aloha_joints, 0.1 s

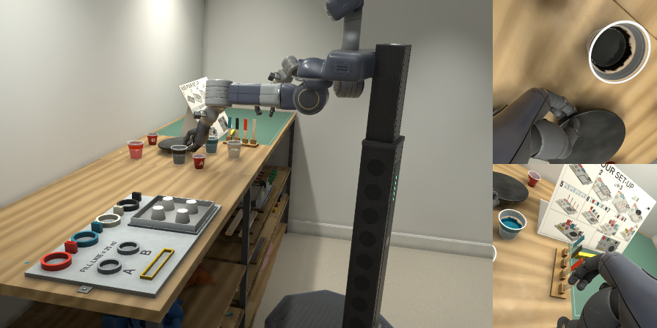R joints 59 95 -78 125 65 -88 76, 435 -201 172, 0 0 -100, 98 -19 0, 46, tips 15 16 124, 24 77 125, 6 77 125, -10 40 66, -21 39 59. L joints 12 87 -105 66 61 -57 -115, 686 51 64, 95 -4 -32, 32 -2 95, 0, tips 22 -63 112, 22 -79 127, 4 -77 125, -10 -41 66, -21 -39 60. Torso joints 567. Base. Camera -411 1590 538, 44 -85 -29, -88 -47 4
[0.207, 1.520, -1.829, 1.153, 1.071, -0.990, -2.006, 0.00, 0.022, -0.063, 0.112, 0.022, -0.079, 0.127, 0.004, -0.077, 0.125, -0.010, -0.041, 0.066, -0.021, -0.039, 0.060, 1.027, 1.664, -1.369, 2.173, 1.135, -1.530, 1.334, 0.48, 0.015, 0.016, 0.124, 0.024, 0.077, 0.125, 0.006, 0.077, 0.125, -0.010, 0.040, 0.066, -0.021, 0.039, 0.059, 0.567, 0.000, 0.000, 0.000]

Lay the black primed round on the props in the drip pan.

[0.208, 1.520, -1.829, 1.155, 1.069, -0.990, -2.005, 0.00, 0.020, -0.075, 0.102, 0.022, -0.071, 0.127, 0.005, -0.074, 0.123, -0.010, -0.041, 0.066, -0.021, -0.039, 0.060, 1.027, 1.664, -1.369, 2.174, 1.135, -1.530, 1.334, 0.48, 0.015, 0.016, 0.124, 0.024, 0.077, 0.125, 0.006, 0.077, 0.125, -0.010, 0.040, 0.066, -0.022, 0.039, 0.060, 0.567, 0.000, 0.000, 0.000]
